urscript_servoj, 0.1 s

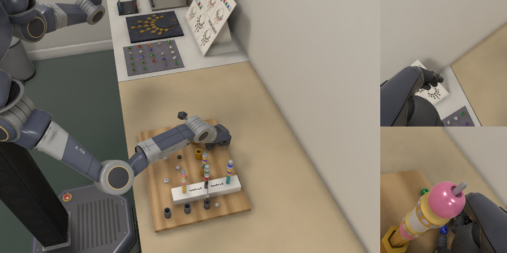R joints 20 50 -64 51 51 -44 -8, 647 -90 16, 1 4 -100, 87 50 3, 4, tips 17 32 106, 18 60 108, 6 43 74, -10 40 66, -21 39 60. L joints 47 77 -28 93 52 -116 13, 505 339 417, 0 0 -100, -100 0 0, 96, tips 15 12 123, 21 -106 124, 4 -106 125, -13 -107 122, -28 -104 102. Torso joints 626. Base. Camera 390 -814 974, 15 65 -74, 97 -23 -1
servoj([0.3523, 0.8789, -1.1130, 0.8874, 0.8906, -0.7637, -0.1416]) # right
rq_move(243) # right
set_thumb([0.017, 0.032, 0.106]) # right
set_index([0.018, 0.060, 0.108]) # right
set_middle([0.006, 0.043, 0.074]) # right
set_ring([-0.010, 0.040, 0.066]) # right
set_little([-0.021, 0.039, 0.060]) # right
servoj([0.8237, 1.3355, -0.4808, 1.6252, 0.8991, -2.0159, 0.2247]) # left
rq_move(0) # left
set_thumb([0.015, 0.012, 0.123]) # left
set_index([0.021, -0.106, 0.124]) # left
set_middle([0.004, -0.106, 0.125]) # left
set_ring([-0.013, -0.107, 0.122]) # left
set_little([-0.028, -0.104, 0.102]) # left
set_torso([0.626])
set_base([0.000, 0.000, 0.0000])

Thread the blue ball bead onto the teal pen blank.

servoj([0.3621, 0.8845, -1.1108, 0.9132, 0.8830, -0.7861, -0.1288]) # right
set_thumb([0.017, 0.032, 0.104]) # right
set_index([0.018, 0.058, 0.106]) # right
set_middle([0.006, 0.043, 0.072]) # right
set_ring([-0.010, 0.040, 0.064]) # right
set_little([-0.021, 0.039, 0.058]) # right
servoj([0.8239, 1.3359, -0.4803, 1.6261, 0.8996, -2.0167, 0.2251]) # left
set_base([0.000, 0.000, 0.0004])
